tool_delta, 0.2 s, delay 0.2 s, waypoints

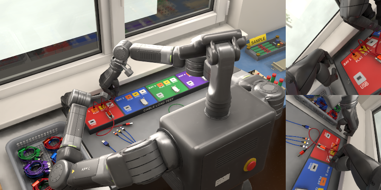R -118 1066 1199, 23 96 14, -91 26 -32, 0, tips 16 41 125, 16 53 126, 6 44 66, -10 41 59, -22 41 54. L -280 1095 1126, -14 98 12, 38 16 -91, 5, tips 17 -32 106, 18 -62 108, 6 -44 74, -10 -40 66, -21 -39 60. Base. Camera 1160, 0 67 75, 100 0 0

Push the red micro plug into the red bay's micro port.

R508495501469491507501t500508497i501491497m500500500r500499500l500500500 L502501500500500500501t500501500i500500500m500500500r500500499l500500500 B499500500
